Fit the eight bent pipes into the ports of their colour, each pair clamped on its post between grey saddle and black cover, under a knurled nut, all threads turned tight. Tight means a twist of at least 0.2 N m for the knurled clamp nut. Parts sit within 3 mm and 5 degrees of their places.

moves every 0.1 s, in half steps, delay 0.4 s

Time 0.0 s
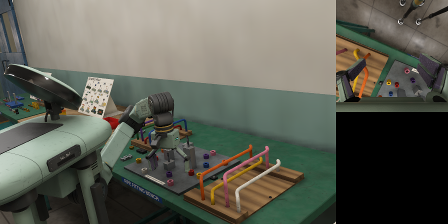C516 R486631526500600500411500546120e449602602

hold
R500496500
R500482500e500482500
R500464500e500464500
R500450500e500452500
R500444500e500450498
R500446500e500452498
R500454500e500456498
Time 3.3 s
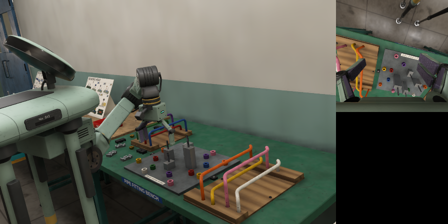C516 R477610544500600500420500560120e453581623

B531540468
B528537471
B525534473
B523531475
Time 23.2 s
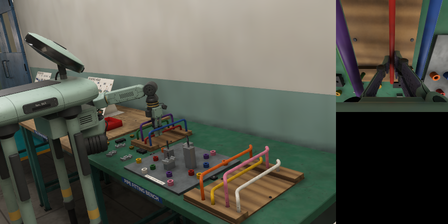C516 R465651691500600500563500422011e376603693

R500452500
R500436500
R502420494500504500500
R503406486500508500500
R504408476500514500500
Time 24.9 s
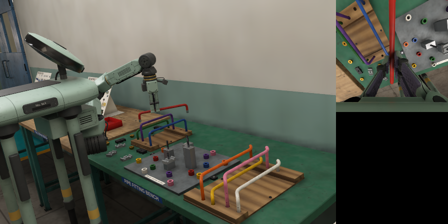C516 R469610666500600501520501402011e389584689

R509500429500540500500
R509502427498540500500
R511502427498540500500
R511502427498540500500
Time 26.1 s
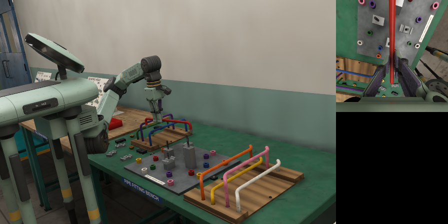C516 R476610621500600501438500422011e422581685

R501598490
R500586496
R500570498500500498500
R500546500
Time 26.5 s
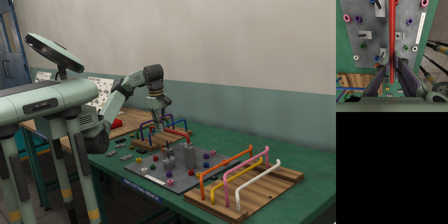C516 R478621611500600501424500435011e431585684

R498526500
R498510500
hold
hold
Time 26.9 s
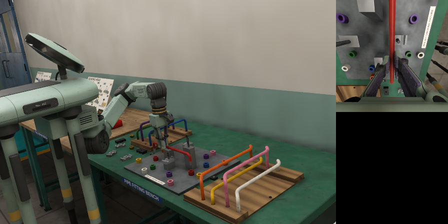C516 R478640610500600500422500437011e433593687

R500500500
R500502502
R500504502
R500508500
R500510500
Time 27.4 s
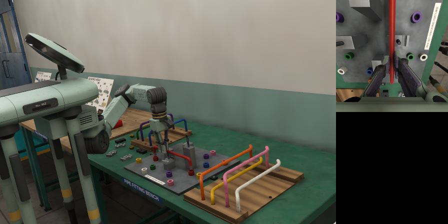C516 R478643610500600500423500437011e433593687

R500512500
R500510500
R498512500
R500512500
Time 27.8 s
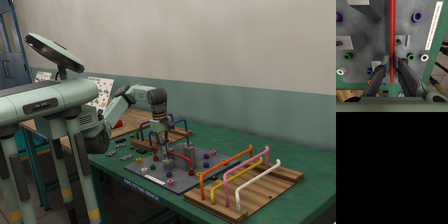C516 R478644610500600500423500437011e433594687

R500512500
R500510500
R500510500
R500510500
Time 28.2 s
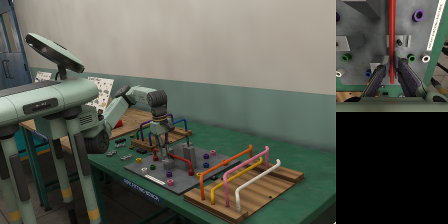C516 R477647610500600500422500437011e433595688

R500510500
R500510500
R500500500500500500500
hold
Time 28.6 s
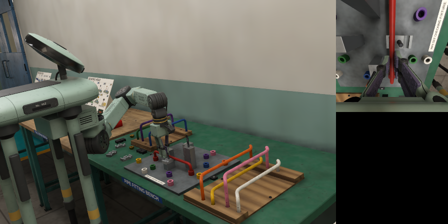C516 R478649610500600500422500437011e433596688

hold
hold
R500498500
hold
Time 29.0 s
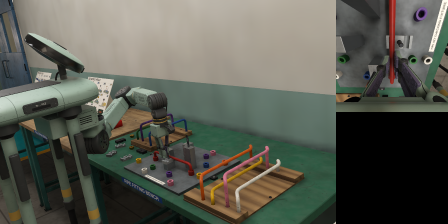C516 R478649610500600500422500437011e433596688

R500500500500500500510
R500500500500500502508
hold
R500500500500500500500
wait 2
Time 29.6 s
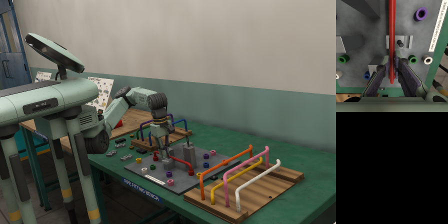C516 R478649610500600500422500437016e433596688

R500486500
R500470500
R502444500
R504422496500498500507
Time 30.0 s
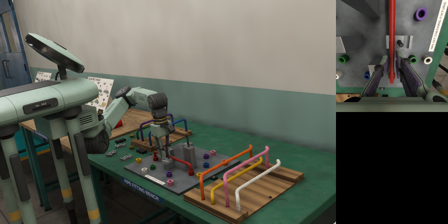C516 R478649610500600500422500437019e433596688

R513412483500490500500
R526414468500480500500
R539426453500472500500e549454452
R548442442500466500500e568472447
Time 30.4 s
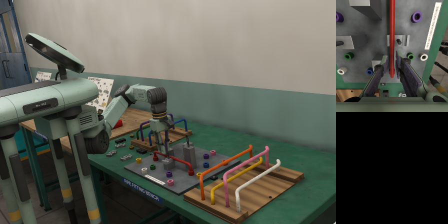C516 R478641610500600500423500437019e432593687

R551462438500462500500e580492444
R555472436500458500500e576492440
R555484436500460500500e572498440
R555488434500460500500e563494437
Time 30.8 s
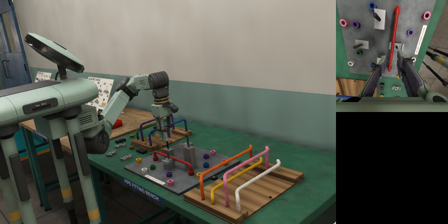C516 R484624603500600500433500426026e437583680

R553496436500460498500e555494438
R553498436500460498500e555504438
R553500436500460498500e551502436
R555500434500460498500
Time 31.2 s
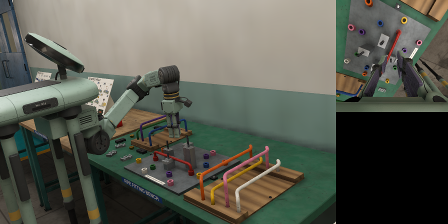C516 R495619590499600500457500410026e453581668

R555500436500460498500e537492431
R555500434498460498500e545512430
R555504436498460498500e541514429
R555506436500460498500e532504425
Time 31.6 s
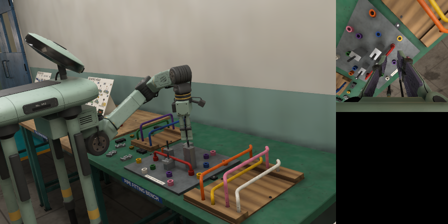C516 R506618577499600500484500401026e465581655

R553506434500460498500
R553508434500460498500
R555516436500458498500
R555524438500460498500
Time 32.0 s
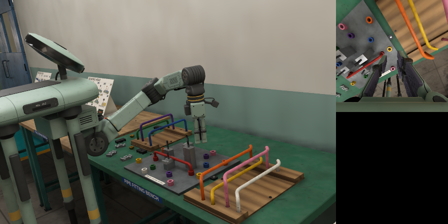C516 R519619562499600500517500401026e475582636

R551534438500462498500
R548546442500466498500
R539560455498472498500
R530570470498480498500
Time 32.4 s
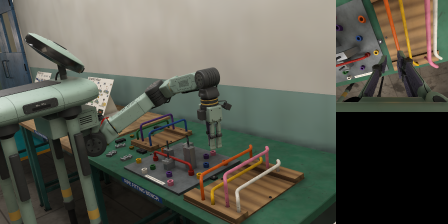C516 R529621550499600500541501409026e479582624

R517572483500488498500
R508564493500496498500
R502548498
R500530502
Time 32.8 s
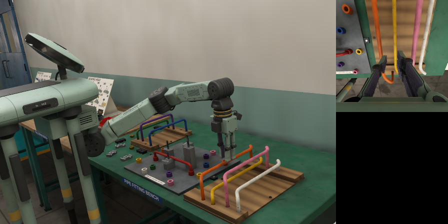C516 R538630540499600500560501420026e483587609

hold
R500504500
R500500500
hold
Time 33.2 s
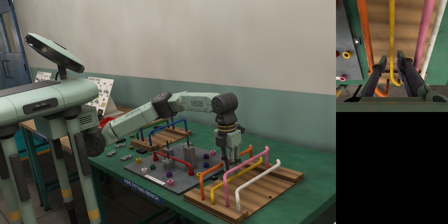C516 R540643538500600500563500422026e485593609

hold
R500508500
R500516500
R500528502
R500532502
R500528500
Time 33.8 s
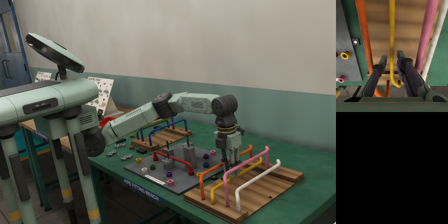C516 R540644538500600500563500422026e485593610

R500516498
hold
R500502500
R500500500500500500474
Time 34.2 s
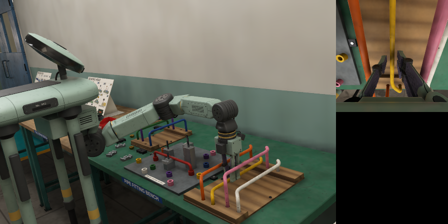C516 R540649539500600500563500422026e486595611

hold
hold
hold
hold
hold
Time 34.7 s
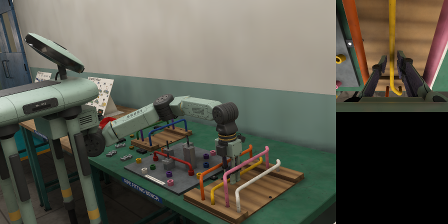C516 R540650538500600500563500422026e486596611

hold
hold
hold
hold
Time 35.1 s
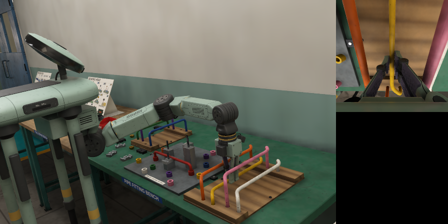C516 R540650538500600500563500422011e486596611

R500488500
R500474500
R500454500
R498438500
R496420504500502498500
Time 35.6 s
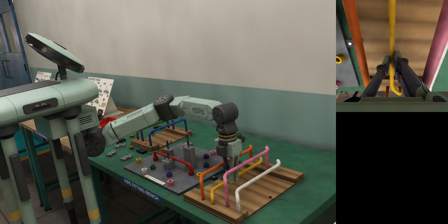C516 R540650538500600500563500422011e486596611

R491406509500506500500
R481408519502512500500
R472416528502518500500
R463438539500526500500
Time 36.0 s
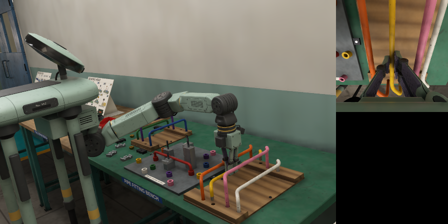C516 R539640538500600500563500422011e485593610

R455460547500530500500
R448482554500534500500
R444496556502538502500
R442504558502538502500
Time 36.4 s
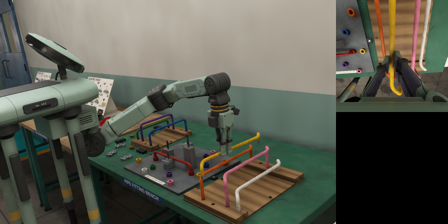C516 R535622543500600500555500416011e482584611

R442508558500538502500
R442508560500538502500e482514580
R444508558500538502500
R444508558500540502500
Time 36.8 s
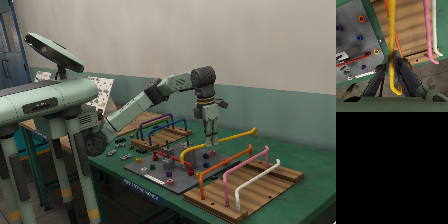C516 R524619553501600500532500405011e478580626

R442508558502538502500
R442508557502538500500
R442508557500538500500
R444508558500538502500
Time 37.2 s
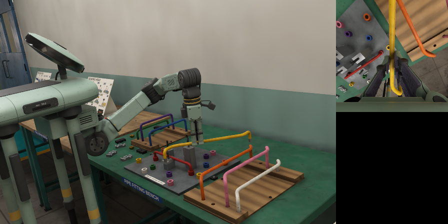C516 R511621567500600499500499400011e472583646

R444510558500538502500
R442510558500538502500
R440512559500540502500e460526559
R442514557500538502500e450514558
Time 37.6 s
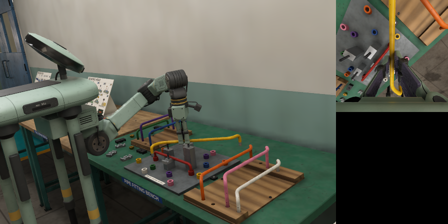C516 R500622577501600500477500403011e467585656

R442518558500538500500e436506559
R444522556500538500500e434508557
R446528554500538502500e432510553
R452538550500534502500e433512549
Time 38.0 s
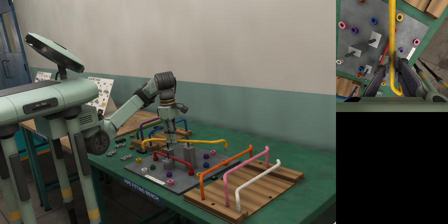C516 R488624589500600500450500413011e460591668

R461546541500528502500e449526540
R476550526500516500500e472534528
R487552511
R496540502
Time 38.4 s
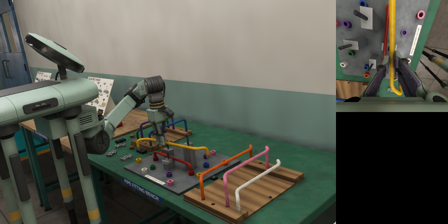C516 R475631601500600500427500432011e443594682

R498526500
R500512500500500500500
hold
hold
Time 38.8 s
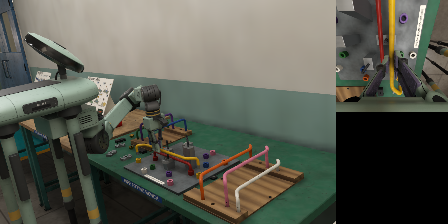C516 R472640605500600500422500437011e439599686

hold
R500500500
R502506498
R502510498
R500512498
R500510500
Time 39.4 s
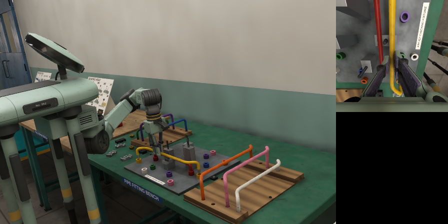C516 R472643605500600500422500437011e439600687

R500510500
R500510500
R500512500
R500512500
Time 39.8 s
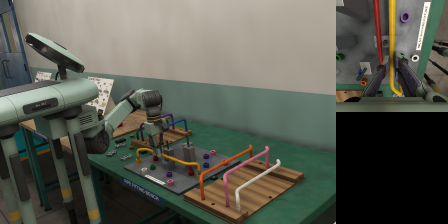C516 R472645604500600500422500437011e439601687

R500512500
R500510500
R500508500
R500506500
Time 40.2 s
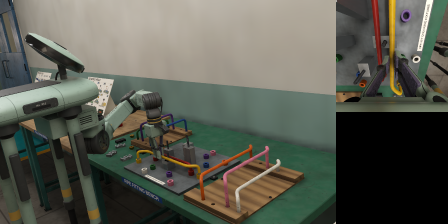C516 R472647605500600500422500437011e439602687

hold
R500500500
hold
hold
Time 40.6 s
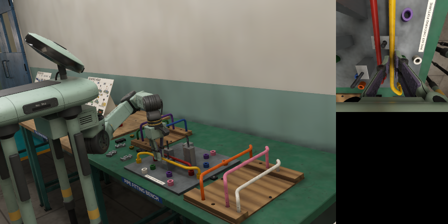C516 R472649605500600500422500437011e439603687

hold
hold
hold
R500500500500500500510
R500500500500500500508
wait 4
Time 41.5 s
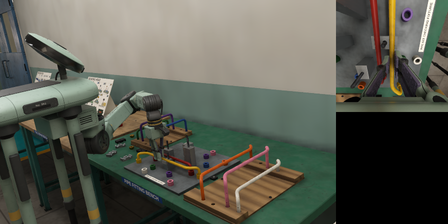C516 R472649605500600500422500437011e439603687

R500488500
R500472500
R500448502
R501430508500498500540
R500426524500492500540e458446501
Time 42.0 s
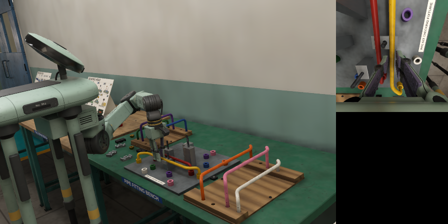C516 R472648605500600500422500437019e439603687

R497430544500484500540e433446511
R497442570500476500540e419472522
R497456590500470502537
R498472606500464502500e398496526
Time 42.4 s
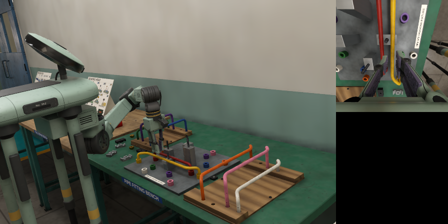C516 R472635607500600500424500435026e435596687

R497482615500460500500e383488519
R495490619502458500500e393498514
R495496617502460500500e402494503
R497502617502460500500e405486495
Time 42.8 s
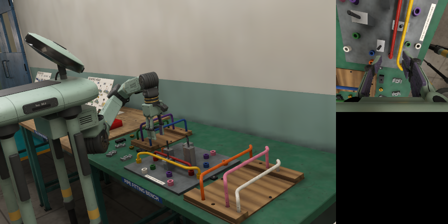C516 R471626621500600499436499424056e423593690

R497502619502460500500e419492494
R495502619502458500500
R497504619502458500500
R497504617502460500500
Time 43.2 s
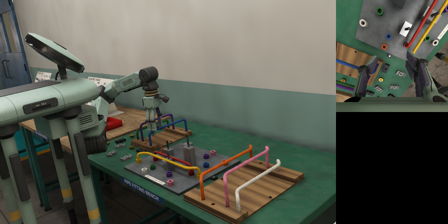C516 R470624645500600499460499408071e401592693

R497502619502460500500
R497502617502460500500
R497504615502460502500
R497504617502460502500
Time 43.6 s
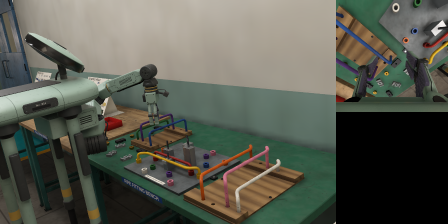C516 R468625672500600499492499400071e384593692

R497504619502458500500
R499502618502458500500
R499504616502460500500
R499506618502460500500
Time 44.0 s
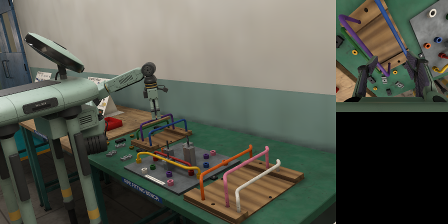C516 R467625696499600499520499402071e381593691

R499514616502460500500
R498522612504462500500
R498534608504462500500
R499548598504466500500
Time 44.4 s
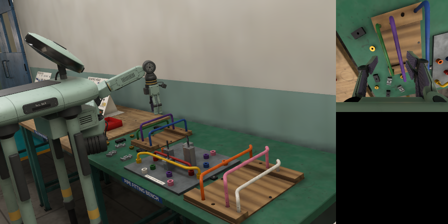C516 R465625717500600498545499411071e383593692

R502560580502472500500
R503572562502478500500
R502580548502482500500
R504576528
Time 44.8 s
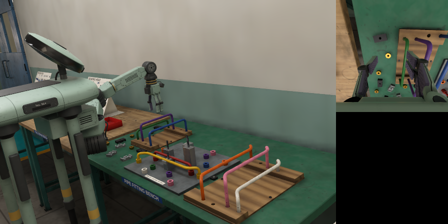C516 R464630740500600499567499426071e390595693

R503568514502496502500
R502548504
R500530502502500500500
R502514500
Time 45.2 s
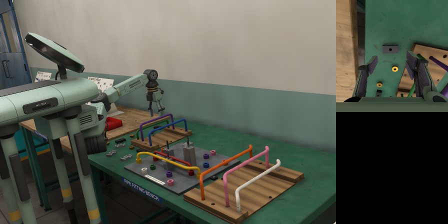C516 R463645752500600499578499437071e395601696

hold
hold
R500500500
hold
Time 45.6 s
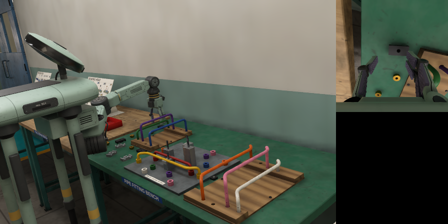C516 R464654753500600500578500438071e395606697

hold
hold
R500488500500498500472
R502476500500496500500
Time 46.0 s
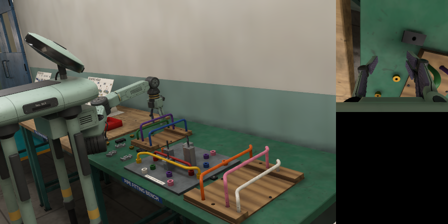C516 R464654753500600500578500437071e395607697

R506464500500488500500
R508462499500478500500
R510464501500468500500
R512474501500464500500
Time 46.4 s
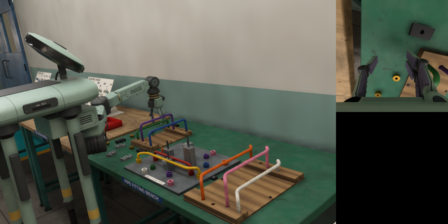C516 R464653753500600500579500438070e395606697

R514482501500462500500
R514486499500462500500
R512490501500460500500
R512492501500460500500
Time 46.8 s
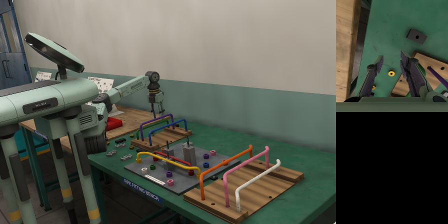C516 R466645753500600500588500452043e397602696

R512496501500462500500
R514496499500464500500
R514498501500462500500
R514498501500462500500
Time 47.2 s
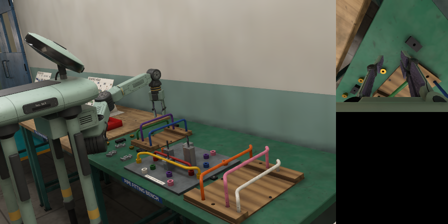C516 R468643753500600500598500479043e401600696

R512500501500462500500
R512500499502464500500
R514504499500462500500
R514506499500462500500
